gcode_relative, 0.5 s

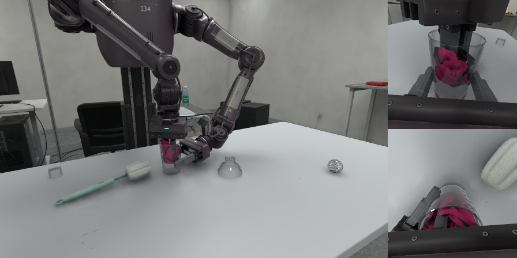R 373 47 51, 1 0 -100, -49 -87 0, 7. L 371 52 41, 31 -93 -17, -95 -32 0, 61. Base. Camera 1036 -98 336, -91 31 -27, 33 94 -2

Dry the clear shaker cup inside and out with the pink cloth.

T1 G91 G1 X-1.9 Y-6.0 Z0.2 A-0.3 B-0.1 C56.2 S4.2
T2 G91 G1 X0.0 Y0.0 Z0.0 A0.0 B0.0 C0.0 S48.4
